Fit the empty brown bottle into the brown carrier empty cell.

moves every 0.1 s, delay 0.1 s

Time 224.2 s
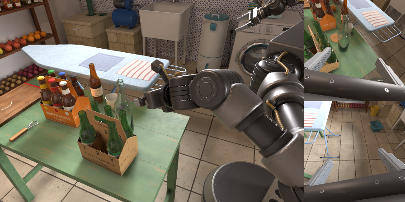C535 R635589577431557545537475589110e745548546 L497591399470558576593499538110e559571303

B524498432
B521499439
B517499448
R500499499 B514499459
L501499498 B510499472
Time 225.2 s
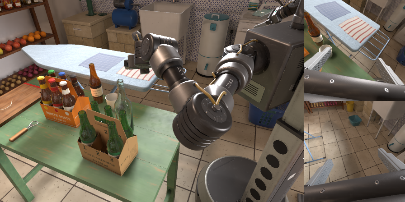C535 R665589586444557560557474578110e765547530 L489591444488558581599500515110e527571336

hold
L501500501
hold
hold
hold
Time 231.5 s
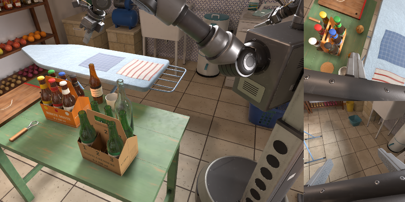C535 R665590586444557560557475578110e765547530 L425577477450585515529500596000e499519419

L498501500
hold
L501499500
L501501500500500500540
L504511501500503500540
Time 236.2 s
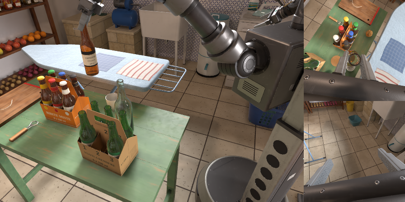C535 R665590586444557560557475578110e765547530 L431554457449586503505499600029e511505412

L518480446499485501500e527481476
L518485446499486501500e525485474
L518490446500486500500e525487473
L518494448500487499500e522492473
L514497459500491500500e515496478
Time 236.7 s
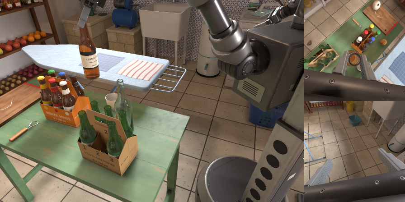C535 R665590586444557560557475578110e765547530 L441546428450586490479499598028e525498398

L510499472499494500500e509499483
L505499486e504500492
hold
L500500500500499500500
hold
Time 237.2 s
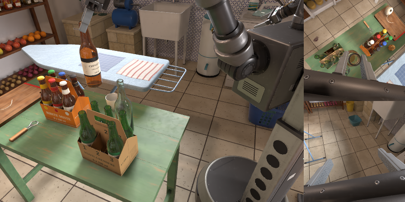C535 R665590586444557560557475578110e765547530 L444545418451586485471500596029e527498393

hold
hold
hold
L502499488
L505499473
L507499458e514503472
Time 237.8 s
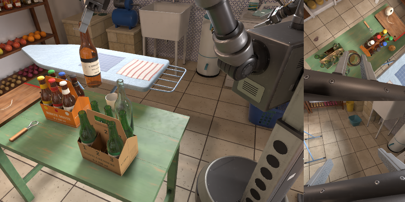C535 R665590586444557560557475578110e765547530 L445545415451586485471500596028e528498389

L508499449500500499500e516504469
L509499446e516506467
L509500449500500499500
L507503456
L506507464
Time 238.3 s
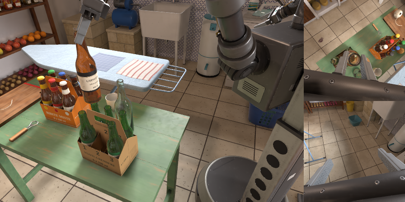C535 R665590586444557560557475578110e765547530 L449546389452587485471500596028e536502373

L504515475e507510480
L503524486e504511482
L502532495
L501538500
L502541503
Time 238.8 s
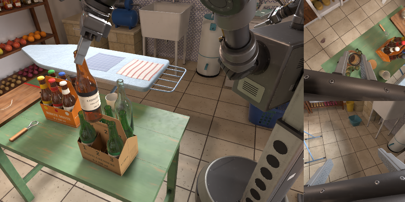C535 R665590586444557560557475578110e765547530 L451558379452586485471500596028e537509362

L503541504
L503537504
L503534504
L502530502
L501527501
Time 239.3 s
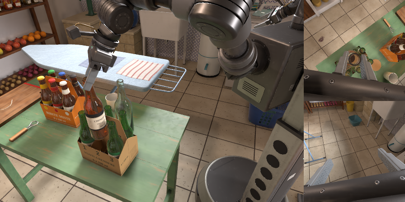C535 R665590586444557560557475578110e765547530 L451579381452586485471500596028e533519355

L500526500
L501527500
L501529500
L500532500
L500534500
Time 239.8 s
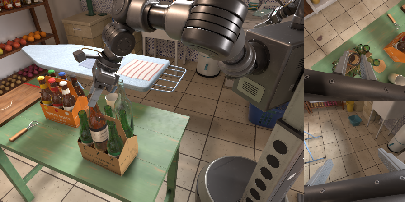C535 R665590586444557560557475578110e765547530 L451594381452586485471500596028e529527351

L501535500
L501531500
L501525500
L501518500
L501511500
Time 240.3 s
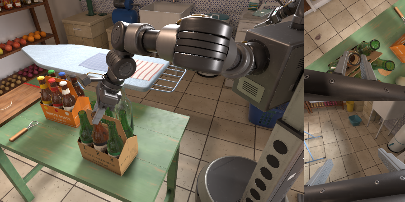C535 R665590586444557560557475578110e765547530 L451611381452586485471500596028e525535349

L501505500
hold
L501500500500500499500
hold
hold
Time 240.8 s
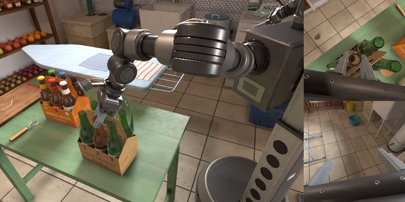C535 R665590586444557560557475578110e765547530 L452613381452587485471500596028e524535349

L500500500500500500515
L500500500500500500507
hold
hold
L500498500
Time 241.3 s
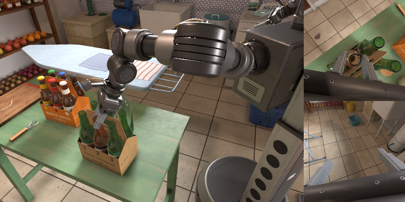C535 R665590586444557560557475578110e765547530 L452613381452587485471500596035e524535349

L500486500
L502471500
L509459502
L516453505500500500540
L521451507500500500540
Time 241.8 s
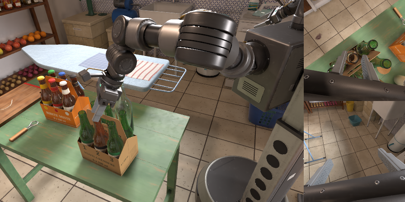C535 R665590586444557560557475578110e765547530 L454600382452587485471500596035e530527350

L524453507500500500540
L521463506500500500540
L515473504500500499540
L507486503500500499533
hold
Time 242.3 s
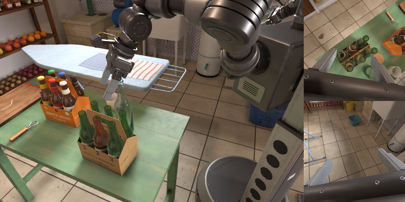C535 R665590586444557560557475578110e765547530 L464580385452587485471500596099e540516353

hold
L500501499
hold
hold
hold
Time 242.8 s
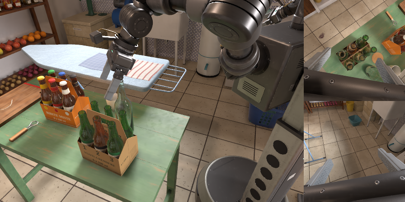C535 R665590586444557560557475578110e765547530 L464580385453587485471500596110e540516353

hold
L500500499
hold
hold
hold
hold
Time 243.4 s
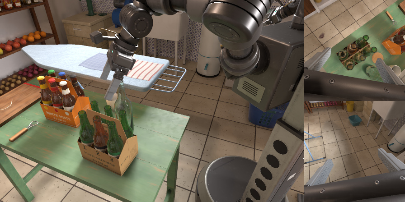C535 R665590586444557560557475578110e765547530 L464580385453587485471500596110e540516353

hold
hold
hold
hold
hold
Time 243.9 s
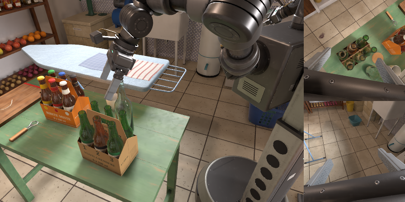C535 R665590586444557560557475578110e765547530 L464580385453587485471500596110e540516353

hold
hold
hold
hold
hold
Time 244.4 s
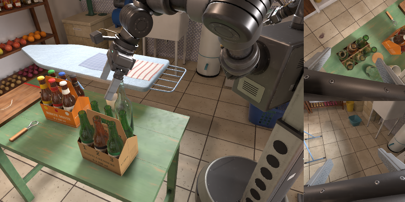C535 R665590586444557560557475578110e765547530 L464580385453587485471500596110e540516353

done
